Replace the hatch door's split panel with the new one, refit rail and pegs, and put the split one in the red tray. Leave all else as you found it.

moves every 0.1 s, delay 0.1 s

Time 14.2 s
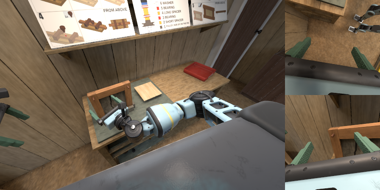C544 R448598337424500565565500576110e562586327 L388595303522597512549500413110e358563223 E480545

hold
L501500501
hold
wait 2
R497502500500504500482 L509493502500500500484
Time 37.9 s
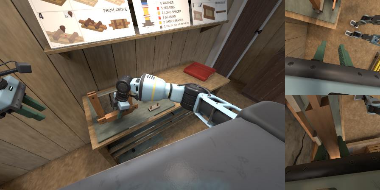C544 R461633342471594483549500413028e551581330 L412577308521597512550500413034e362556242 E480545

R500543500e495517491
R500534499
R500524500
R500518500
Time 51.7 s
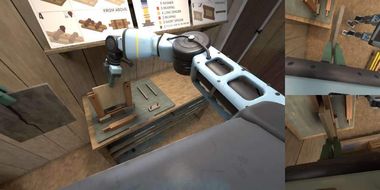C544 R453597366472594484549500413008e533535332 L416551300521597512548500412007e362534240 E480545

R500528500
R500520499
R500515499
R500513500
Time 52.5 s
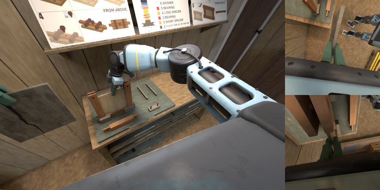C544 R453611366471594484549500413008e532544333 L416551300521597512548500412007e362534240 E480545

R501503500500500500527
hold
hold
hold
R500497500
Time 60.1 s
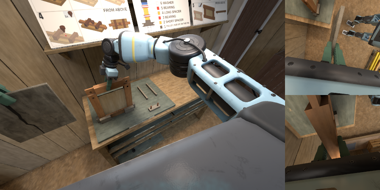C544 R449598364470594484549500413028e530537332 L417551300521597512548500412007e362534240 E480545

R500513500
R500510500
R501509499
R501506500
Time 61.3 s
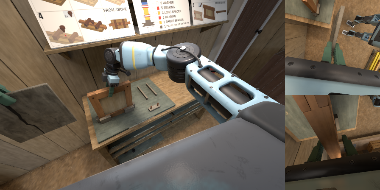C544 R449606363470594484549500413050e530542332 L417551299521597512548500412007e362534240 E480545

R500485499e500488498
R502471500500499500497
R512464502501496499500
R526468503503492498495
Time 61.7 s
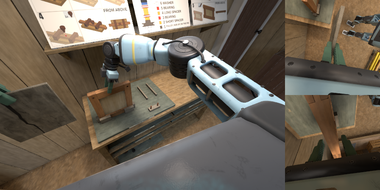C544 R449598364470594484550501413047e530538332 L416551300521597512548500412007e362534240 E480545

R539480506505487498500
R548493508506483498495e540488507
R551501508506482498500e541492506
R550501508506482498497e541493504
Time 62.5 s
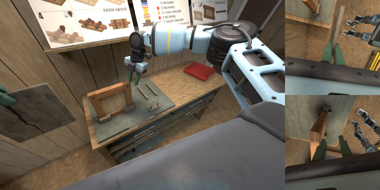C544 R486593369482598490584509447034e560529335 L417550299521597512548500412007e362534240 E480545

R529517505504482498500
R524519504504482498500
R521522503504482498500
R518524503504482498496e508507500
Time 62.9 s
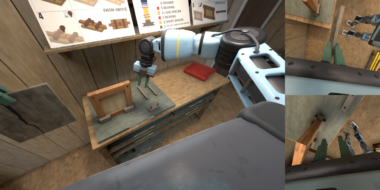C544 R498600371488599491595509472030e569532335 L417551299521597512548500412007e362534240 E480545

R515526503504482498500
R513526502503481498500
R511528502503481497500
R510528502503482498500
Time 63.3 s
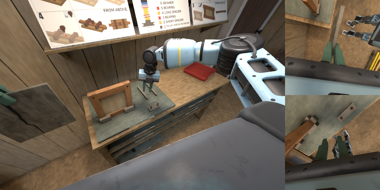C544 R505611372493600494600507500026e572537335 L416551300521597512548500412007e362534240 E480545

R510528502503482498500
R511529502503482498500
R510529502503481498500e499510500
R510530502503482498500
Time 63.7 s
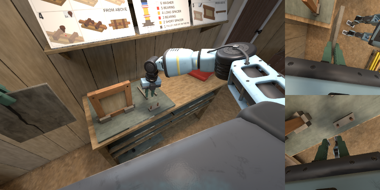C544 R509624373497600497596504527026e572543336 L417551300521597512548500412007e362534240 E480545

R508534502503484498500
R507540501503487498500
R504536501502492499500
R502527501
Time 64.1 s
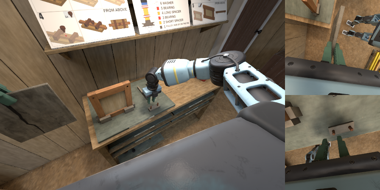C544 R512639374500600500588500548026e571550336 L416551300521597512548500412007e362534240 E480545

R500515500
R500505500
hold
hold
R501508500e497501501
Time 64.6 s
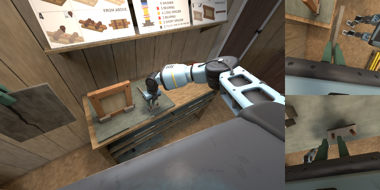C544 R513645374500600501587500549026e570554336 L416551300521597512548500412007e362534240 E480545

R501515500
R501517500
R500514501
R500508500
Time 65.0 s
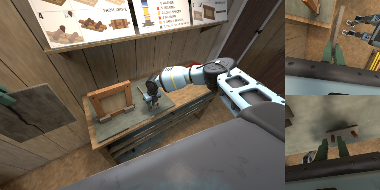C544 R513650374500600500587500548026e568556336 L417551300521597512548500412007e362534240 E480545

R501503500
hold
R500500500500500500474
hold
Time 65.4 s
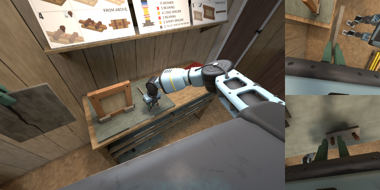C544 R513652374500600501587500548026e568558336 L416551300521597512548500412007e362534240 E480545

hold
hold
hold
hold
R500486500
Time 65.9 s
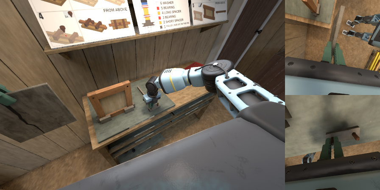C544 R513652374500600501587500548009e568558336 L416551300521597512548500412007e362534240 E480545

R499472499
R494462498503500502500
R488463494507500504500e512474499
R480471491511500506500e510476499
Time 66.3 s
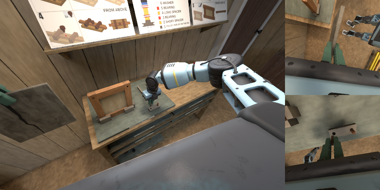C544 R511640373498600504587500548009e571552336 L416551300521597512548500412007e362534240 E480545

R473480487514500508500e505483499
R471487486515500509500
R470486487516500510500
R470488486516500509500
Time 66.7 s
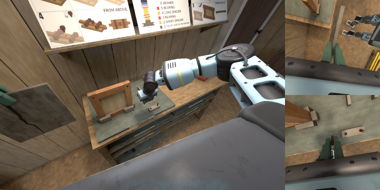C544 R500631368487596525588500548009e574544335 L416551300521597512548500412007e362534240 E480545

R470488486516500509500
R471487486516500509500
R471487486516500509500e489506502
R471486486516500509500e485508502
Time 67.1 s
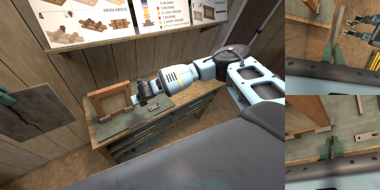C544 R488626362475585546588500548009e572545336 L416551300521597512548500412007e362534240 E480545

R471486486516500509500e483511502
R471486485516500510500e480514502
R471486485516499510500
R471485485516499509500
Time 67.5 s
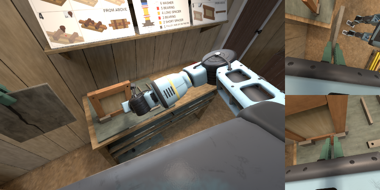C544 R475620356464568564587501548009e564549337 L416551300521597512548500412007e362534240 E480545

R472485485517500509500e471515499
R472485485517501509500e468514498
R472485484516500509500e467515496
R472485484516500509500e467515494
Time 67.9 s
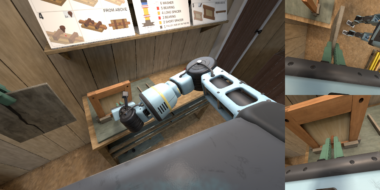C544 R463613349456545578587500549009e552555336 L416551300521597512548500412007e362534240 E480545

R473485484516500509500e465514492
R473485483516500509500e465513490
R472485483516500509500e465513488
R471485486516500509500e465511487
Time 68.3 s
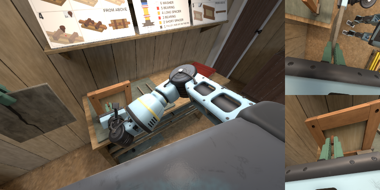C544 R451607342452519586587501549009e538561333 L416551300521597512548500412007e362534240 E480545

R470487490514500508500e467509486
R473492499509500505500e476505489
R479496508
R488500508
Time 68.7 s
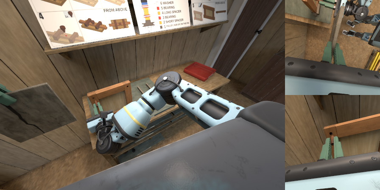C544 R439602340452499587587501548009e524565328 L416551300521597512548500412007e362534240 E480545

hold
hold
hold
R499500504
R497500508
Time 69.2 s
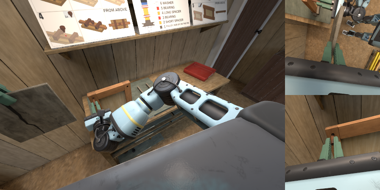C544 R437602342451500587587501549009e523565327 L416551300521597512548500412007e362534240 E480545

R495500509
R495500509
R495500508
R496500508
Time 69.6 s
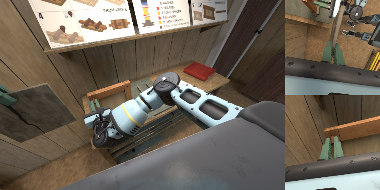C544 R435602345451500587587501549009e523565327 L416551300521597512548500412007e362534240 E480545

hold
hold
R500500500
hold
R500500501
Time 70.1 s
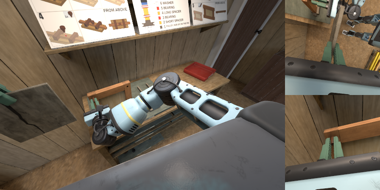C544 R434602347451500587587501549009e523565327 L416551300521597512548500412007e362534240 E480545

R497500505e497496500
R494500510
R493499511499500499500
R495499510498500498500
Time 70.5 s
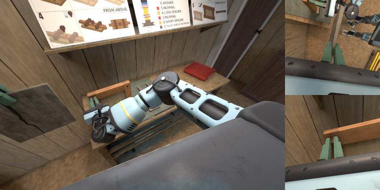C544 R432602350451500587587501549009e522564327 L416551300521597512548500412007e362534240 E480545

R497499506
hold
hold
hold
R500500502
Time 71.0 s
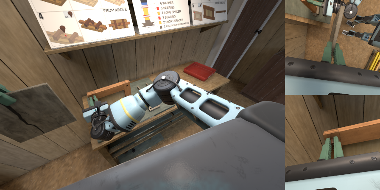C544 R431602351451502587587500549009e522564327 L416551300521597512548500412007e362534240 E480545

R500500501
R501500500501500501500
R501500499
R502500498
R502500497501500501500
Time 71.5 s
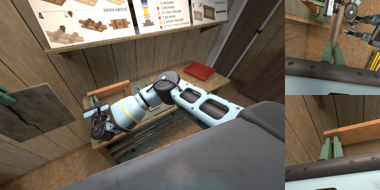C544 R432602351451501587587500549009e522564327 L416551300521597512548500412007e362534240 E480545

R502500497
R501500498501500500517
hold
R500500499
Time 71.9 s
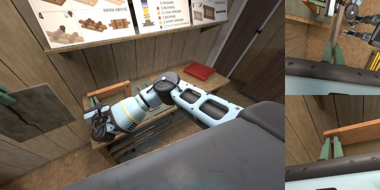C544 R433602350451500587587500549014e522565327 L416551300521597512548500412007e362534240 E480545

hold
R501501498
R507501488e500499500
R515501479499500500500e504499502
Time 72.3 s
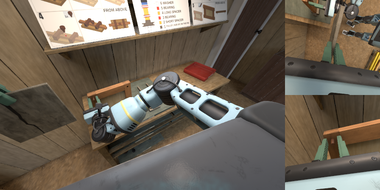C544 R433602349451500587587500549026e522565327 L416551300521597512548500412007e362534240 E480545

R525505486494500497500e516496508
R533510501488500494500e530492514
R536512513485500492500e537488516
R536514517485500491500e540487514
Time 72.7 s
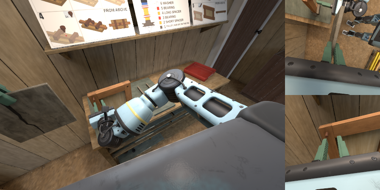C544 R443605345451510587587501549026e529563331 L416551300521597512548500412007e362534240 E480545

R535514518484500491500e540486512
R535514518484500491500e540484510
R535514518484500491500e539484507
R535513517484500491500e538484505
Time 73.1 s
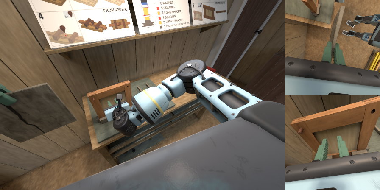C544 R458611352454536581587500549026e546557336 L416551300521597512548500412007e362534240 E480545

R535513517484500491500e536483502
R536514516484500490500e534483500
R536512517484500491500e532482498
R536514516483500491500e529483497
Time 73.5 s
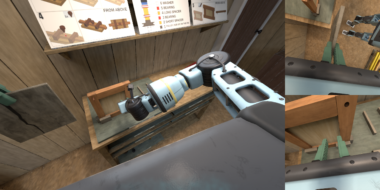C544 R473616359461559570587500549026e562550337 L416551300521597512548500412007e362534240 E480545

R536513516484500491500e525483497
R536511516484500491500e521483496
R537512516484501490500e517484496
R537511516484501490500e513486496
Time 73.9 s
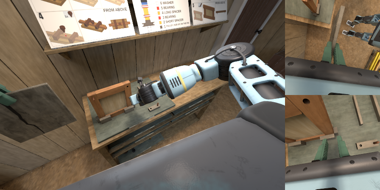C544 R489622366470579553587500549026e574543335 L416551300521597512548500412007e362534240 E480545

R537512515484500491500e512493497
R537511515484500491500e514504497
R537512514484500491500
R537511514483500491500
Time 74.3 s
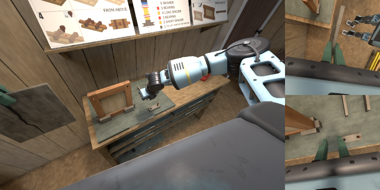C544 R504627373482593533587500549026e580540334 L417551299521597512548500412007e362534240 E480545

R537511514483500490500
R535512514484500491500
R529521511487500493500
R523530508490500494500
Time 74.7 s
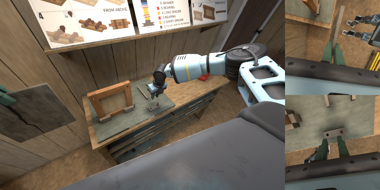C544 R520632379494599510588500548026e580544334 L416551300521597512548500412007e362534240 E480545

R512531504
R504525502e491512502
R500514500
R500505500
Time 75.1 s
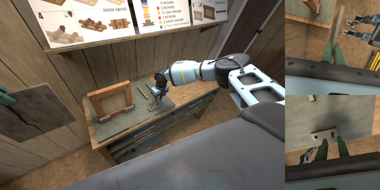C544 R526644381500600500587500548026e576552335 L417551299521597512548500412007e362534240 E480545

R500500500500500500500
hold
R500501500
R500508500
R500515499
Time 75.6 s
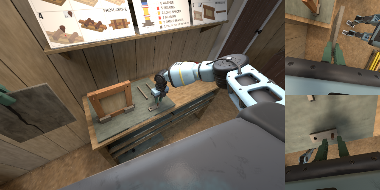C544 R526645381500600500588500548026e576552335 L417551299521597512548500412007e362534240 E480545

R500517499
R500514500
R500508500
hold
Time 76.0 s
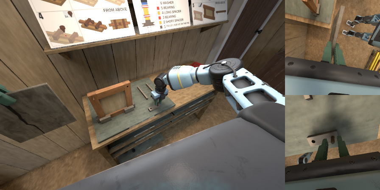C544 R526651381500600500587500548026e574556335 L417551299521597512548500412007e362534240 E480545

hold
R500500500500500500474
hold
hold
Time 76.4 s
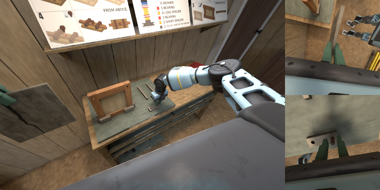C544 R526652381500600500587500548016e574557335 L417551299521597512548500412007e362534240 E480545

hold
hold
hold
R500485500
R499470500501500500500
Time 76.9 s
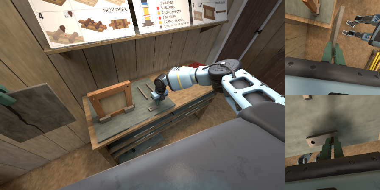C544 R526652381500600500587500549009e574557335 L417551299521597512548500412007e362534240 E480545

R495461498505500503500e516472498
R490463495509500505500
R486470494513500507500
R483479494516500509500
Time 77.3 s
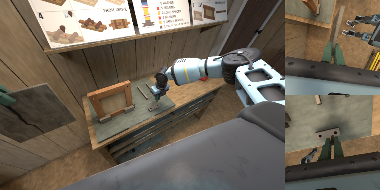C544 R523636380495599511587500548009e580547334 L417551300521597512548500412007e362534240 E480545

R482485494517500510500
R481486493517500510500
R481486492517500510500
R482486492517500510500
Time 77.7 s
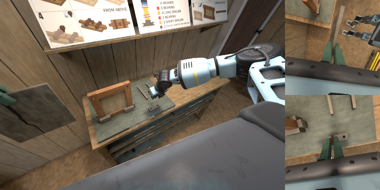C544 R515629377481592535588500548009e588542331 L417551299521597512548500412007e362534240 E480545

R482486493517500510500
R482486493517500509500
R483485493517500509500
R483485492517500510500e504515498
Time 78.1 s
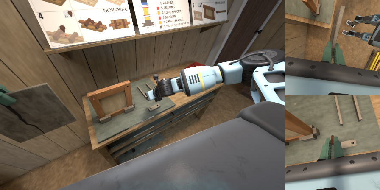C544 R508623373470577556588500548009e592546329 L417551299521597512548500412007e362534240 E480545

R483485492518499510500
R482484492518499510500
R482484492517500510500
R483483491517500510500
